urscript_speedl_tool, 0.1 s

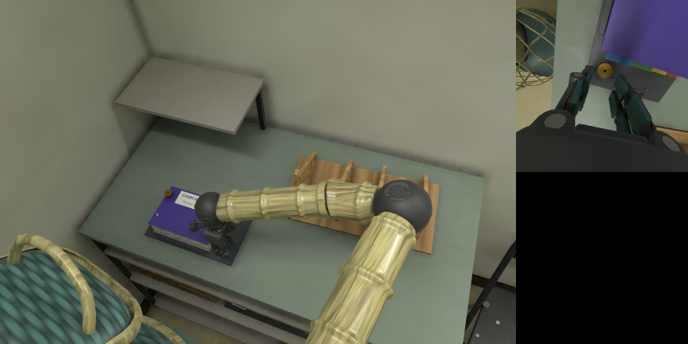R -224 1150 565, -1 100 1, 38 0 93, 38. Base. Camera 1213, -9 80 59, 99 11 0

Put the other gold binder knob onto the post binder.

speedl(in_tool([0.020, -0.003, 0.066, 0.00, 0.00, 0.00]), a=5)
rq_move(168)
set_base([0.000, 0.000, 0.00])
